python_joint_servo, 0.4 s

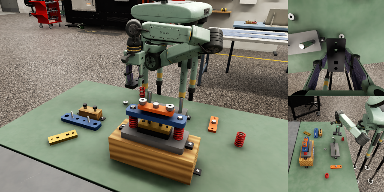R joints -81 113 57 132 51 96 -57, 507 24 115, 0 0 -100, -5 -100 0, 47. Torso joints 584. Base. Camera 1286 505 505, -78 -43 -46, -49 87 1
arm.servo_j([-1.422, 1.972, 1.003, 2.304, 0.894, 1.683, -0.986])
arm.gripper.move(0.047)
torso.move(0.584)
base.move(0.000, 0.000, 0.000)

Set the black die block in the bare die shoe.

arm.servo_j([-1.545, 1.946, 0.988, 2.226, 0.915, 1.754, -1.378])
arm.gripper.move(0.038)
torso.move(0.585)
